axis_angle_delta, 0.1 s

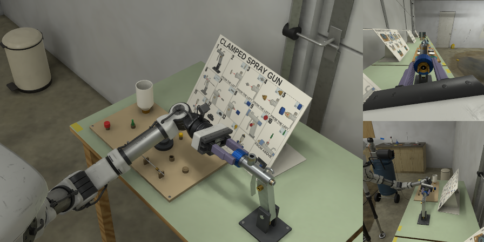R 775 -241 168, -26 -97 1, -94 25 23, 43. Base. Camera -17 -603 1030, 63 43 -65, 56 -83 -1

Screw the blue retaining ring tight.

position: -0.1 -0.1 0.0; rotation: -0.25 -0.97 0.00 30.8; gripper: 3.3
base: 0.0 0.0 0.0
